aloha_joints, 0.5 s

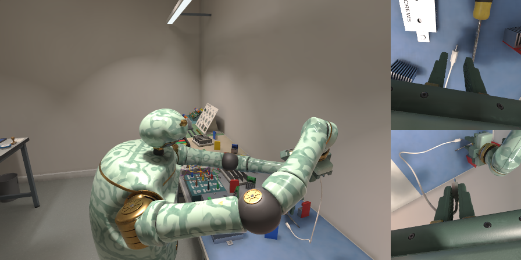R joints 120 21 -79 66 138 -100 70, 618 -52 364, 22 46 -86, -24 88 41, 10. L joints 87 15 -67 52 106 -118 -13, 650 168 67, 0 1 -100, 100 8 0, 27. Torso joints 250. Base. Camera 257 -750 730, -3 96 -28, 100 3 -1
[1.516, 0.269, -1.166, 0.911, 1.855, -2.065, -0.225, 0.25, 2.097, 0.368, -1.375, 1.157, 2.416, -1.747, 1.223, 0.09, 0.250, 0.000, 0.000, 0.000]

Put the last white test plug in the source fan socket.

[1.453, 0.232, -1.164, 0.832, 1.754, -1.951, -0.316, 0.25, 2.097, 0.369, -1.376, 1.160, 2.415, -1.747, 1.225, 0.00, 0.250, 0.000, 0.000, 0.000]
